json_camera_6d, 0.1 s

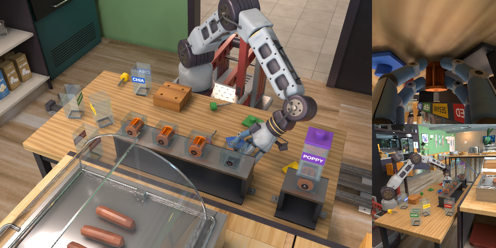R 159 102 1165, -64 58 51, -2 65 -76, 19, tips 18 -18 147, 18 18 147, -18 22 148, -18 -22 147. Base. Camera 865, -1 -76 -65
{"arm": {"position": [0.159, 0.102, 1.165], "rotation": [0.772, 0.490, 0.404, -0.016, 0.651, -0.759], "gripper": 0.019, "thumb": [0.018, -0.018, 0.147], "index": [0.018, 0.018, 0.147], "middle": [-0.018, 0.022, 0.148], "ring": [-0.018, -0.022, 0.147]}, "base": [0.000, 0.000, 0.000]}

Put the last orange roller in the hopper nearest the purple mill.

{"arm": {"position": [0.159, 0.102, 1.166], "rotation": [0.772, 0.489, 0.405, -0.016, 0.653, -0.757], "gripper": 0.004, "thumb": [0.018, -0.009, 0.144], "index": [0.018, 0.006, 0.143], "middle": [-0.018, 0.007, 0.143], "ring": [-0.018, -0.007, 0.142]}, "base": [0.000, 0.000, 0.000]}
